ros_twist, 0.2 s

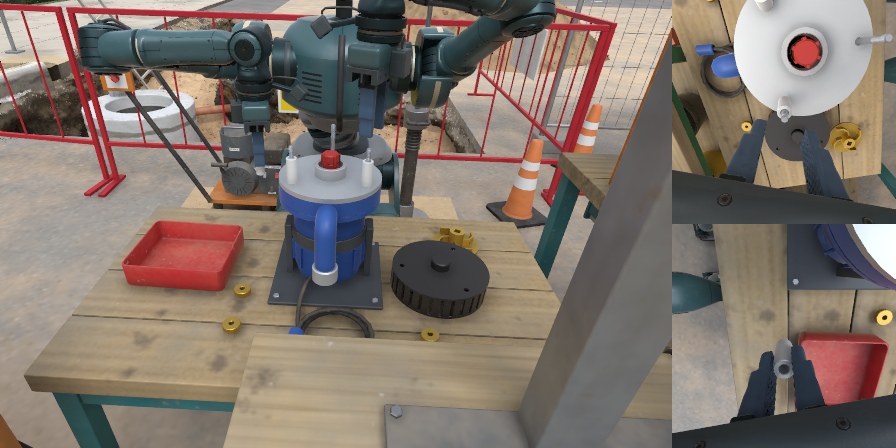R 323 -153 914, -1 0 -100, 97 22 -1, 16. L 471 58 1041, 0 -1 -100, -91 40 0, 35. Base. Camera 1110 24 1260, -85 -2 -53, -4 100 3

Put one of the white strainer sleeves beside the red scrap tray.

right_twist: {linear: {x: -0.003, y: -0.017, z: -0.210}, angular: {x: -0.01, y: 0.01, z: 0.39}}
right_gripper: {position: 0.000}
left_twist: {linear: {x: 0.002, y: -0.001, z: -0.002}, angular: {x: 0.03, y: 0.01, z: 0.04}}
left_gripper: {position: 0.035}
cmd_vel: {linear: {x: 0.000, y: 0.000}, angular: {z: 0.00}}
